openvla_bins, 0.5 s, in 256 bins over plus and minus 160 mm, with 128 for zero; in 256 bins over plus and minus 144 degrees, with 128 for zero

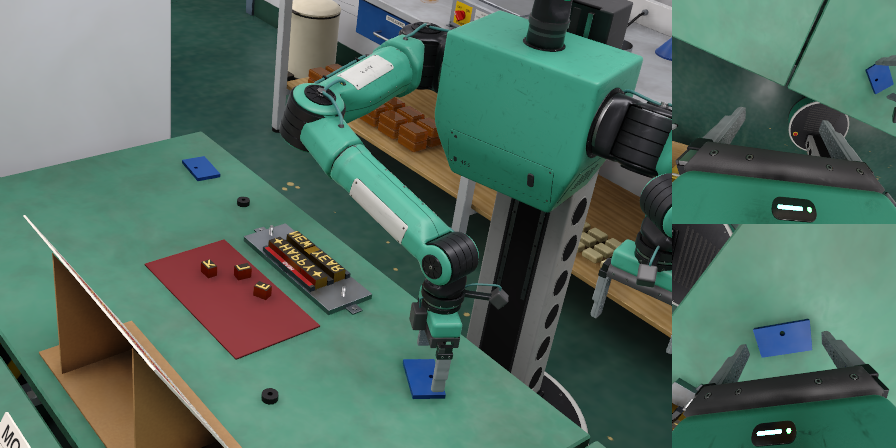R 159 230 1595, -8 85 53, 12 53 -84, 108. L 444 152 1411, -9 85 52, -78 -39 49, 110. Base. Camera 1055, 9 -85 -52

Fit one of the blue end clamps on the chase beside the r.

127 130 129 128 128 128 249 128 128 128 128 128 128 255 128 128 128
